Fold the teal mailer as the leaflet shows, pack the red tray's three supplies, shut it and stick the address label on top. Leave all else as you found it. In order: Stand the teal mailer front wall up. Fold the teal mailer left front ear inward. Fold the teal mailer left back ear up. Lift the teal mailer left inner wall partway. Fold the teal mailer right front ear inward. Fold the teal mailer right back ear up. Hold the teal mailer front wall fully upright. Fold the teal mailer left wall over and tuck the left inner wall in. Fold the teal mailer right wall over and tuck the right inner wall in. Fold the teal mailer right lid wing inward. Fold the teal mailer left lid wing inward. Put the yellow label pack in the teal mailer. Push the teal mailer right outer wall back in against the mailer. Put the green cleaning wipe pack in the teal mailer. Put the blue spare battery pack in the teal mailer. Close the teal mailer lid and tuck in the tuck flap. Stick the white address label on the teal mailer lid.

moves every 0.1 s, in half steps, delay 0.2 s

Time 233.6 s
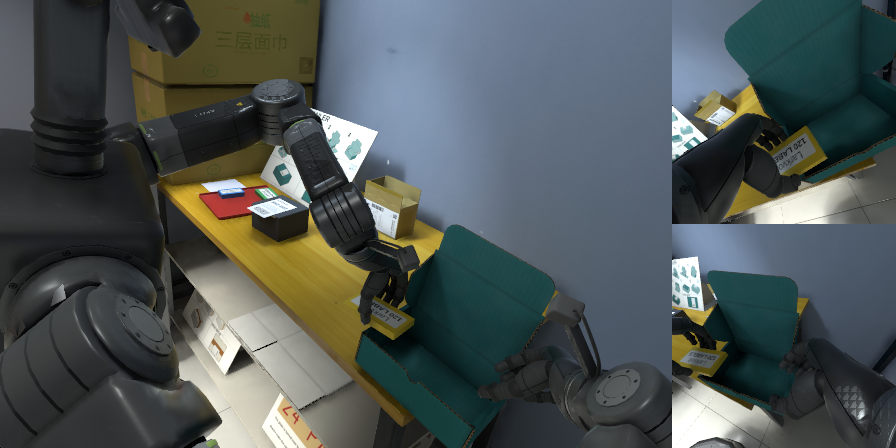C526 R565602355448573545569505572041t515518624i521574625m504575625r488576621l473577609e522596265 L526605391500600500430500429053t515487624i521419625m504419625r488420622l473423609e477538444

L487488454500504500500e516490462
L508490452e520498457
L533496455e526522455
L552500455e530540453
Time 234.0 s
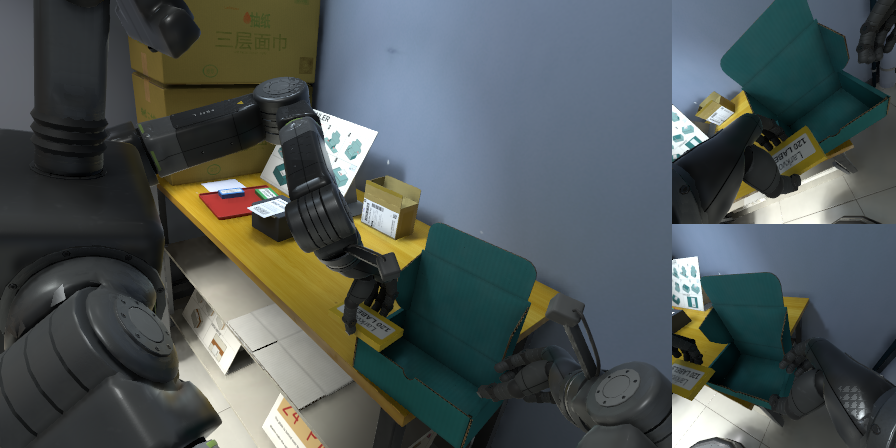C526 R565602355448573544569505572041t515518624i521574625m504575625r488576621l473577609e522597265 L523603382501600500428500431053t515487624i521419625m504419625r488420622l473423609e479537439

L565500457e530550453
L566502463e526544451
L568504476
L563506491
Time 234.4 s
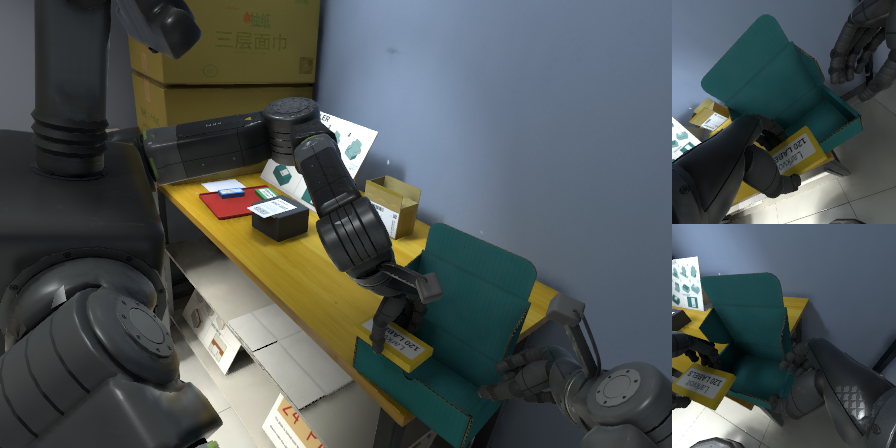C526 R565602355448573544569505572041t515518624i521574625m504575625r488576621l473577609e522597265 L534603373500600500428500431053t515487624i521419625m504419625r488420622l473423609e485543430

L559508510e508532486
L554512525e507538496
L553514540
L548514543
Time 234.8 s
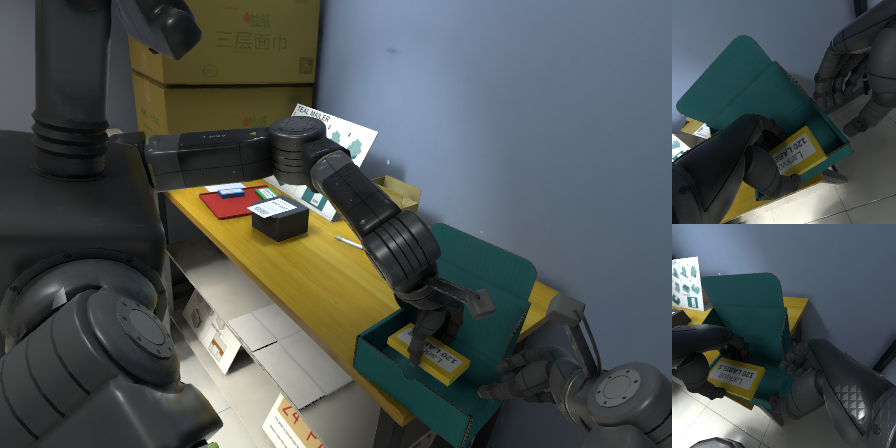C526 R565602355448573545569505572041t515518624i521574625m504575625r488576621l473577609e522597265 L547605372500600500428500431053t515487624i521419625m504419625r488420622l473423609e488549423

L531508530
hold
hold
hold
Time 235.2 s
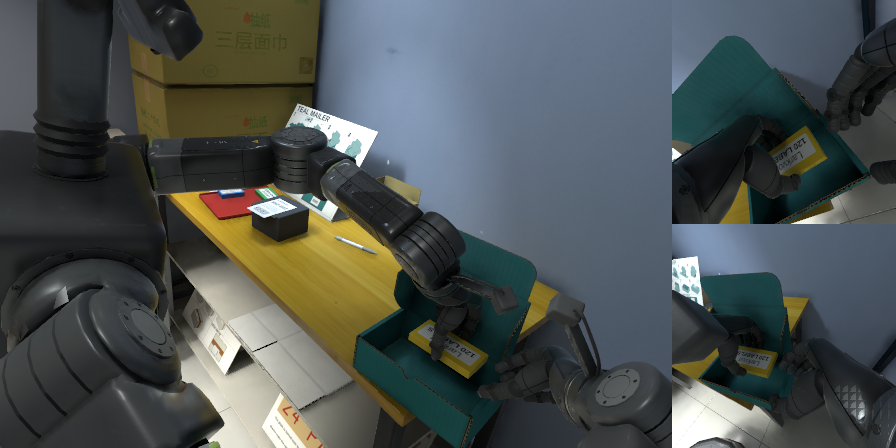C526 R565602355448573544569505572041t515518624i521574625m504575625r488576621l473577609e522597265 L556608379500600500428500431053t515487624i521419625m504419625r488420622l473423609e488554424

hold
L487526513500498500500e499532513
L477554524500496500500e496552524
L476572522e495562522
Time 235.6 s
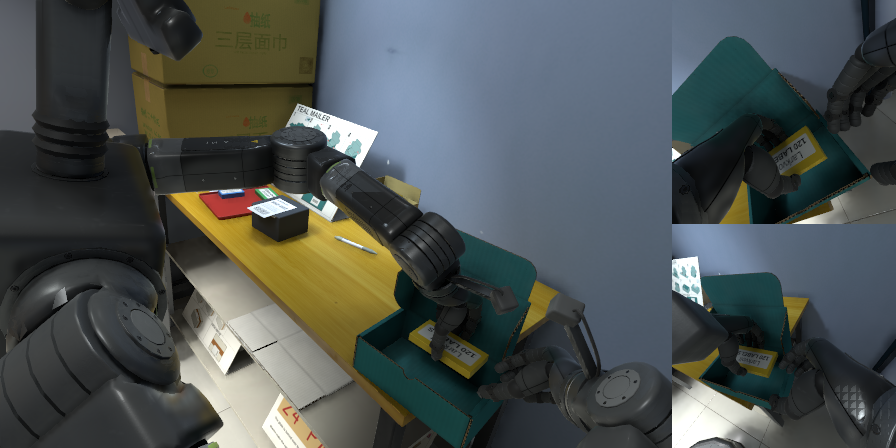C526 R565602355448573545569505572041t515518624i521574625m504575625r488576621l473577609e522597265 L556608379500600500428500431053t515487624i521419625m504419625r488420622l473423609e488554424

L485566514500496500500e495564510
L492564505500498500500e497560499
L497560502e495556496
L498542501e496544493
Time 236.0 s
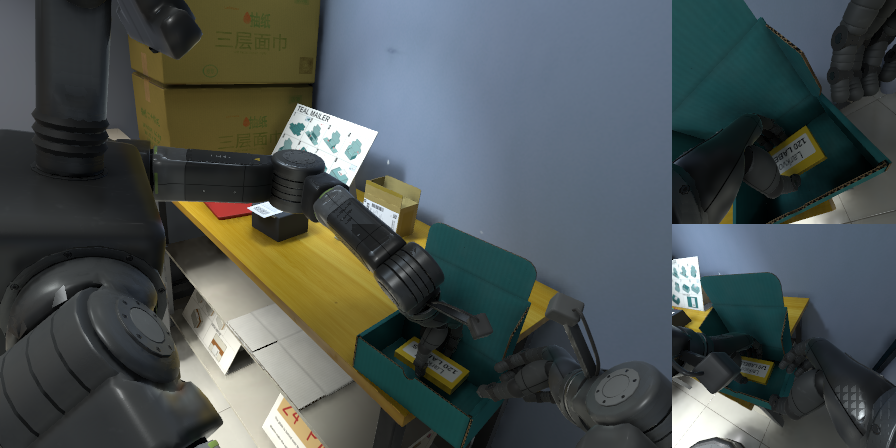C526 R565602355448573544569505572041t515518624i521574625m504575625r488576621l473577609e522597265 L552622382500600500430500429053t515487624i521419625m504419625r488420622l473423609e487565429

L496528500e497536495
L496512500
Li499509500m499505500
L498498501
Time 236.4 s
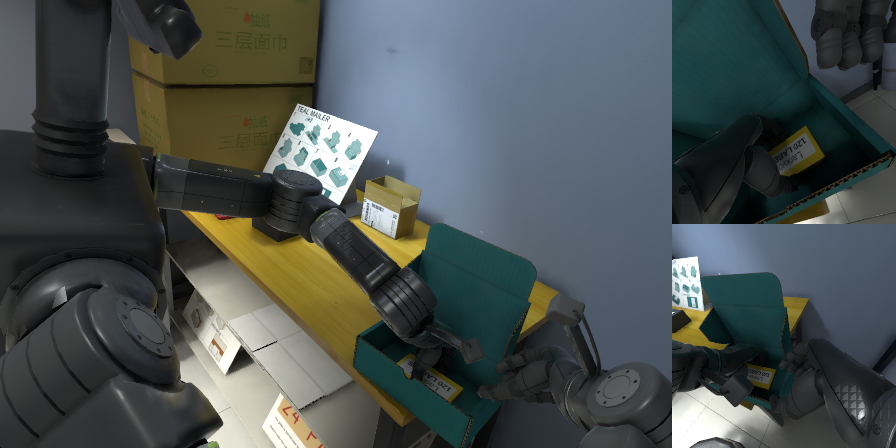C526 R565602355448573544569505572041t515518624i521574625m504575625r488576621l473577609e522597265 L552631382500600500430500429053t515487624i521419625m504419625r488420622l473423609e486576428

hold
hold
R522512498500506500500t500494500i500507500m500506500r500506500l499507500
R545528496500512500500t500489500i500512500m500511500r500512500l500509501
R548544501500512500500
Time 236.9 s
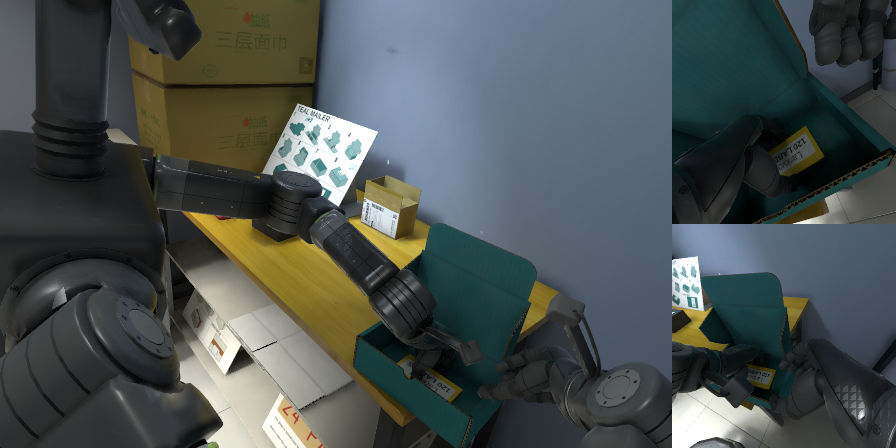C526 R565602355448573545569505572042t515518624i521575625m504576625r488576621l473578609e522597265 L552631382500600500430500429053t515487624i521419626m503419626r488420622l473423609e486576428

R536554508502508499500
R522564517r500501500l500503499
R514566522499502498500
R500556526
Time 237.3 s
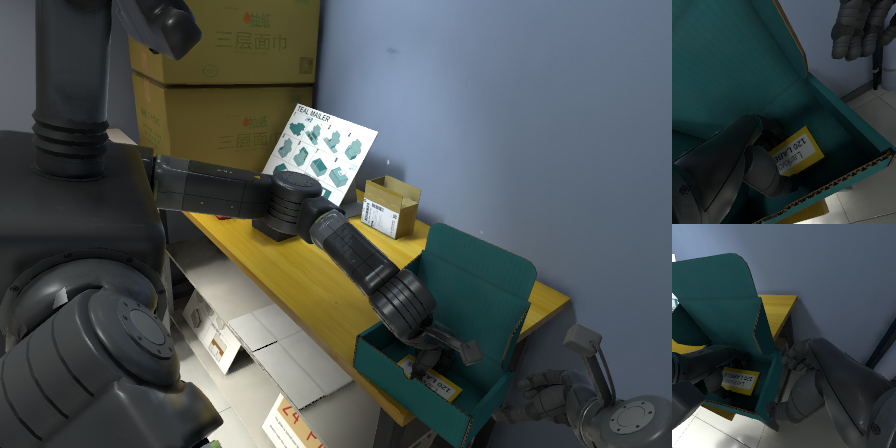C526 R574612355451573549574504567063t515508624i521586625m504586625r488587621l473587610e522600268 L552631382500600500430500429053t515487624i521419626m503419626r488420622l473423609e486576428

R493542526
R489520521
R488506515 L497500502
R485498514 L494500509
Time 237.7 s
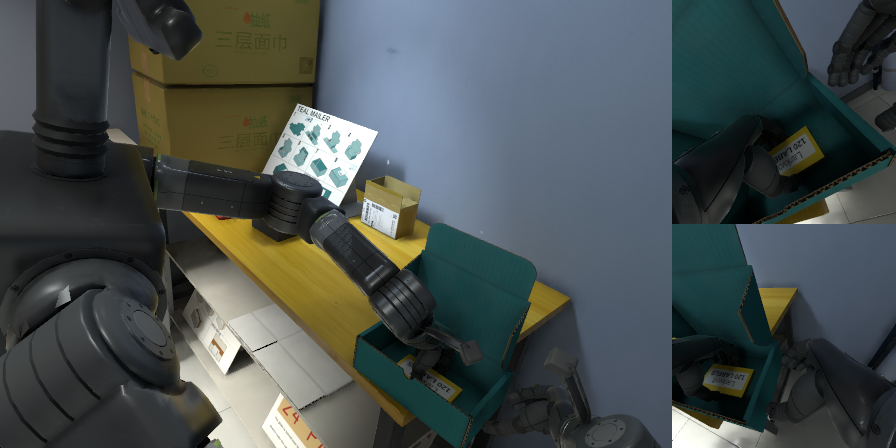C526 R575624360452573549574505567064t515507624i521586625m504586625r488587621l473590609e521605272 L552631382500600500430500429053t515487624i521419626m503419626r488420622l473423609e486576428

R486498518 L487500517
R481496526 L482500528
R476496534 L477500535
R473496540t501500500 L473500540
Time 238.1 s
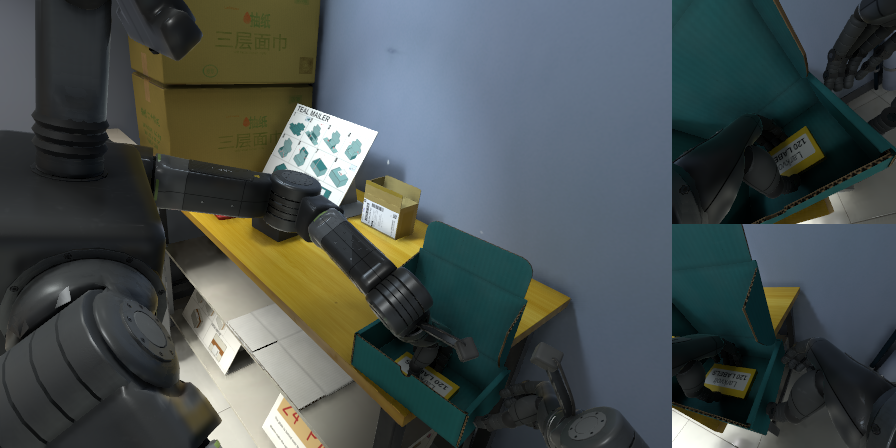C526 R572624364452573549574504567064t514507624i521586625m504586625r488587621l473590609e521606273 L550631385500600500429500429053t515487624i521419626m503419626r488420622l473423609e485576432

R471496544t501500501 L471500544
R469496545 L468500546
R469498548t502500501 L467500549e476496548
R469498548 L469500548e475494546
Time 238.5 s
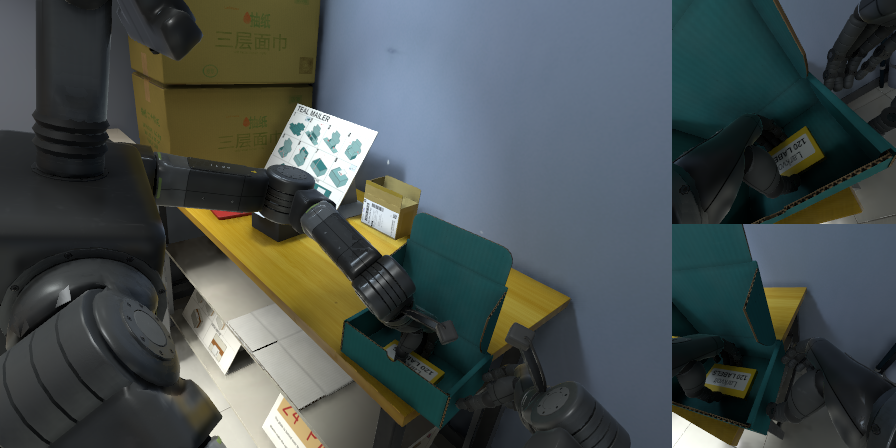C526 R567624373452573548574504567064t514507625i521587625m504586625r488587621l473590609e521608277 L545631394500600500429501429053t515487624i521419626m503419626r488420622l473423609e481576441

R467498549t502500500 L467500549e472496546
R467496549t501498499i500499500 L467500549e470498547
R467496549t500504499i500497500m500499500 L468500546
R469498545t500509500i500494500m500497500 L469500545
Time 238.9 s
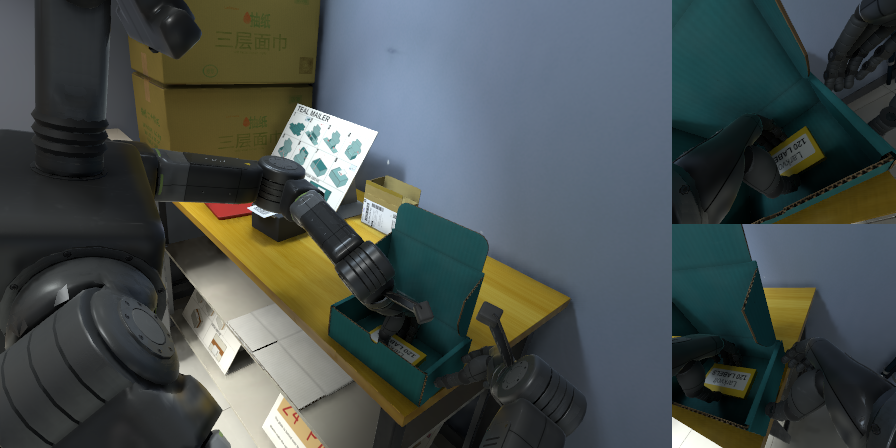C526 R561624381452573548574505567064t515507625i520587625m504586625r488587621l473590609e521610280 L539631402500600500430501429053t515487624i521419626m503419626r488420622l473423609e477575448

R470498542t501509500i501496500m500498500 L471500544
R476498537t501505500i501499500 L476500537
R479498530t500499500m500501500 L480500529
R484498520t500497500i500502500 L486500518
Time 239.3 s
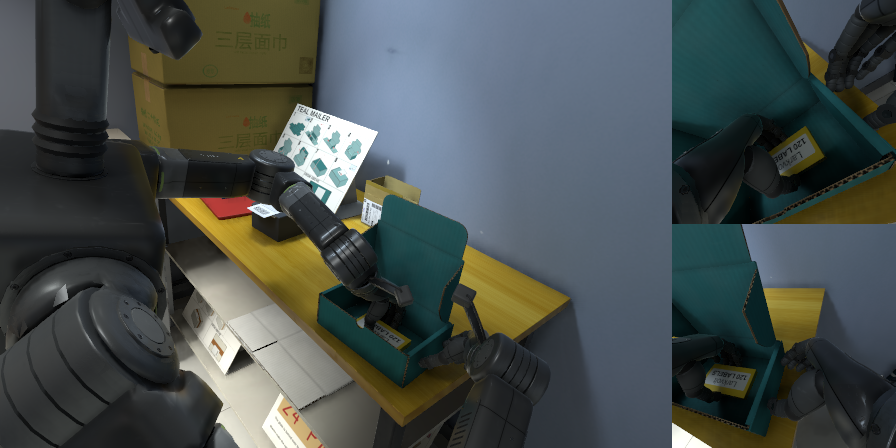C526 R556624390452573549574505567054t515514624i521582625m504584625r488587621l473590609e522612285 L534631411500600500430500429053t515487624i521419626m503419626r488420622l473423609e471575457

R490498514t500496500 L490500514
Rt500496500i500502500m500501500
hold
hold
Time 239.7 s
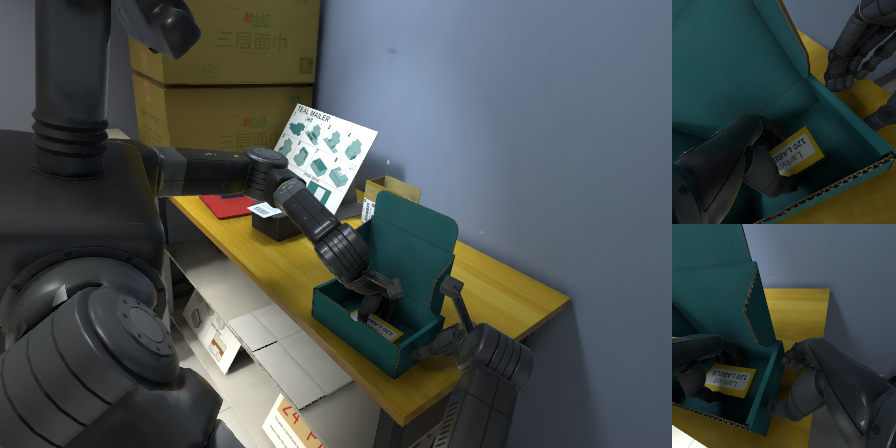C526 R553624394452573549574504567057t515512624i520583625m504585625r488587621l473590609e522613288 L531631415500600500430500429053t515487624i521419626m503419626r488420622l473423609e467575461

Rt501498500i500502500
hold
hold
Rm500501500
R497496502
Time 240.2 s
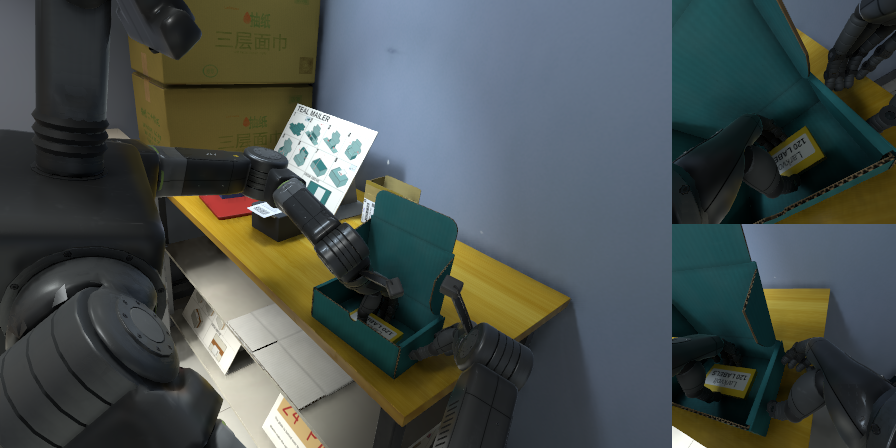C526 R553624394452573549574504567061t514509624i520585625m504586625r488587621l473590609e522613289 L531631415500600500430500429053t515487624i521419626m503419626r488420622l473423609e467575461

R495496503
hold
R497498502t501499500
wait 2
Lt500491499i500505499m501503499r500502500
Lt499500500i500501500m500501500r500501500
Lt500501500i500499500m500499500r500499500l500499500
Lt500501500i500498500m500498500r500498500l500498500
Lt500501500i500497500m500497500r500497500l500497500
